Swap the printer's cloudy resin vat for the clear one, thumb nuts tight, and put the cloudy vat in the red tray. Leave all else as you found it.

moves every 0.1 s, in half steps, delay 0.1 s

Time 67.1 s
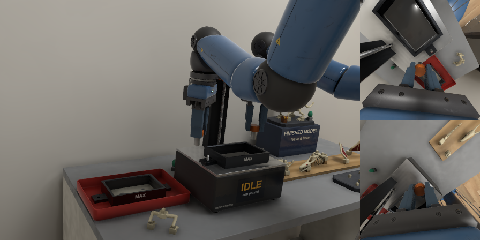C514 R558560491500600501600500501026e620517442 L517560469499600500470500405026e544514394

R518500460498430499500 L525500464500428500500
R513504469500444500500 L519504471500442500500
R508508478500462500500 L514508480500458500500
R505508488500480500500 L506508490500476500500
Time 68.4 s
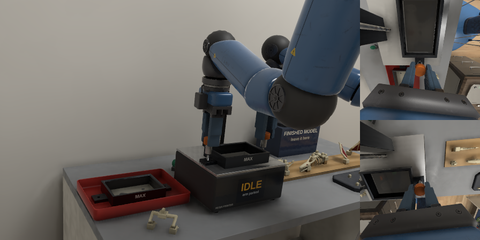C514 R562562481500600500583500556026e626519436 L523562460499600500531500405026e548517385

R500510500 L503510500
R500510500 L501508498
R501506498 L498506499
L500504500
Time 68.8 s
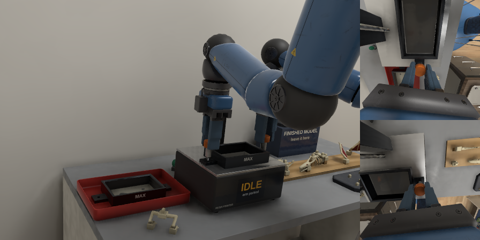C514 R563564481500600500583500556026e627519435 L524564460499600500531500405026e548517385

R500500500
R500500500
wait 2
R500502500 L500502500
R500506500 L500506500
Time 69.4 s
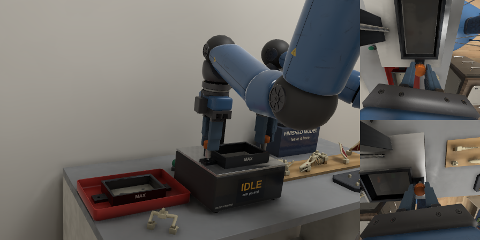C514 R563565481500600500583500556026e627519435 L524565460499600500531500405026e548517385

R500506500 L500506500
R501506498500508500500 L501506498500508500500
R500504500500546500500 L501504498500546500500
R500504500500586500500 L501504498498586499500
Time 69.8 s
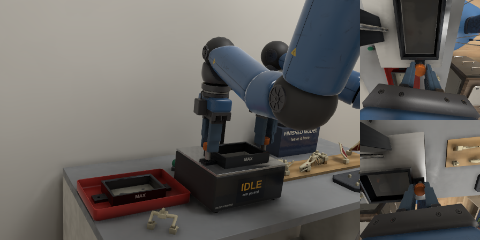C514 R562566481500600500586500550026e627519435 L523566460499600500524500403026e548517385

R500504500500604500500 L500504500498604499500
R500504500500608500500 L502504501498608499500
R500504500500608500500 L502504501498608499500
R500504500499608502500 L502504501498608499500
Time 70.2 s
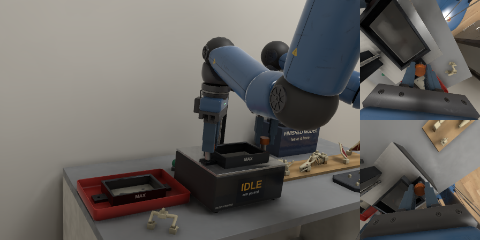C514 R563566481500600501597500476026e627519435 L523566459499600500450500414026e548517384

R498504499499610502500 L502504501498610499500
R498504499500610500500 L503504503498610499500
R498504499499608502500 L503504503498608499500
R498504499500608503500 L505504504498610499500
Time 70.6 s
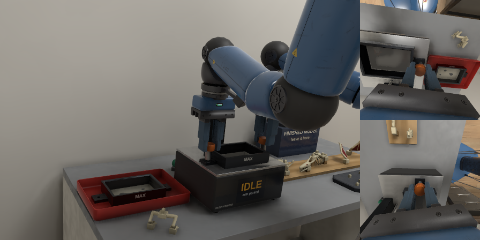C514 R563566481500600500557500418026e627519435 L523566459500600500405500468026e548518384

R498504499500608503500 L505504504500610500500
R497504500500608503500 L505504504500610500500
R497504500500610503500 L505504504500610500500
R499504502500610503500 L507504504500610500500
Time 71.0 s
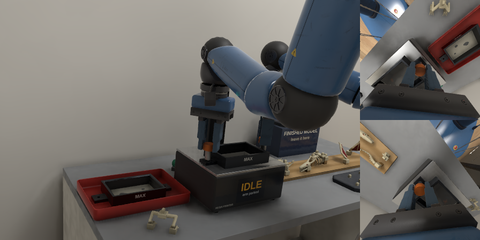C514 R563566481500600500479500402026e627519435 L523566459500600500412500548026e548517384

R499504502502608501500 L507504504500608500500
R499504502502608501500 L507504504500610500500
R499504502502610501500 L509504502500610500500
R499504502502610501500 L509504502498610499500
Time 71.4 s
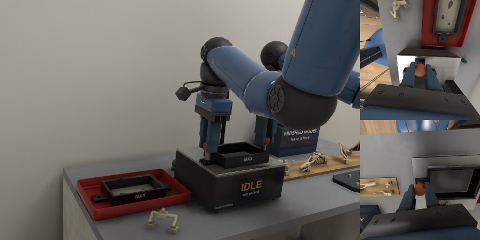C514 R563566481501600500409500458026e627519435 L522566460499600500485500599026e548517384

R499504502502608501500 L507504501498610499500
R499504502502610501500 L508504499498610499500
R499504502502610501500 L508504499498610499500
R500504503502602501514 L508504499498602499514
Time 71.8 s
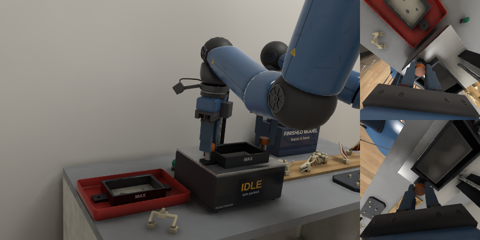C514 R563566481500600500404500529026e627519435 L523566460499600500554500584026e548517385

R502504501502564501500 L507504498498564499500
R502504501502524501500 L507504498497524500500
hold
hold
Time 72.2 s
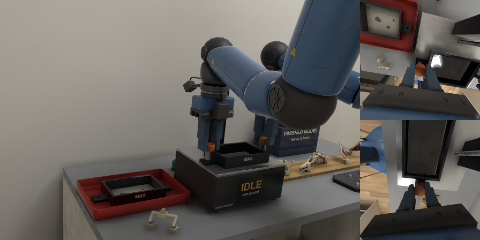C514 R562566481500600500429500571040e627520435 L523566460499600500587500549026e548517385

hold
hold
hold
L501500498500500500500
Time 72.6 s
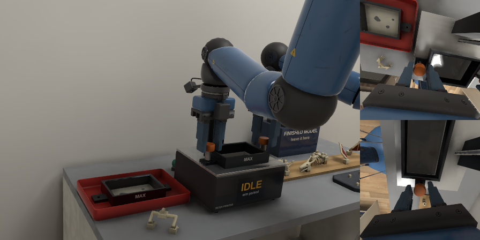C514 R563566481500600500429500571040e627520435 L523566460500600500587500548041e548517385

hold
hold
hold
hold
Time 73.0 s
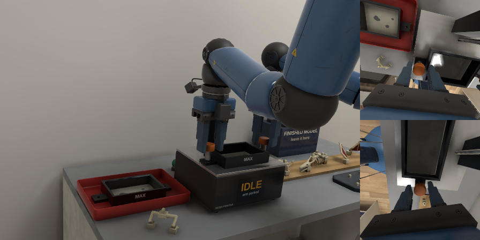C514 R563566481500600500429500571040e627520435 L524566460500600500587500548040e548517384

R500500500500454500500 L502498501500454500500
R500498500500408500500 L502498501500408500500
R500498500500394500500 L500500500500394500500
R500500500500394500500 L498500499500394500500
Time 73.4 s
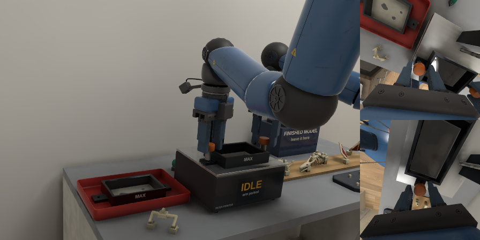C514 R563566481500600500410500543040e627520435 L524566460500600500566500575040e548517385

R500500500501392498500 L500498500500392500500
R500500500501392498500 L500498500500392500500
R500498500500392500500 L500500500502392501500
R500498500500392500500 L500500500502392501500
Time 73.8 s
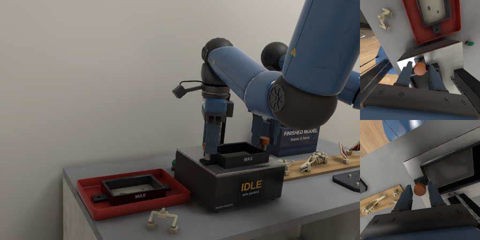C514 R562566481500600500411500454040e627520435 L523566460500600500480500598040e548517384

R500500500500394500500 L501500498500394500500
R500500500498392499500 L500498500500392500500
R500498500501392498500 L500498500500392500500
R500498500500392500500 L500500500500392500500
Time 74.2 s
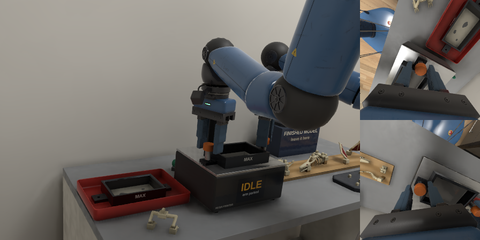C514 R563566481500600500464500407040e627519435 L523566460500600500420500560040e548517384

R498500499500392500500 L500500500500392500500
R500500500500392500500 L500500500501392498500
R500500500500392500500 L500498500501392498500
R500498500500394500500 L500498500500394500500
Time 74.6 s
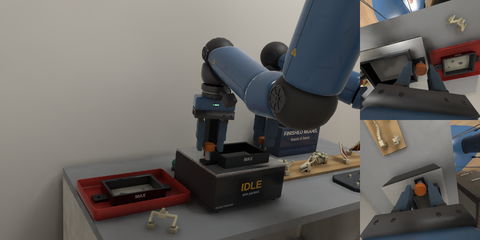C514 R562566481500600500544500410040e627519435 L523566460500600500402500482040e548517384

R500498500500394500500 L500500500500394500500
R500498500500392500500 L501500498500392500500
R500500500500392500500 L501500498500392500500
R500500500500392500500 L500498500500394500500
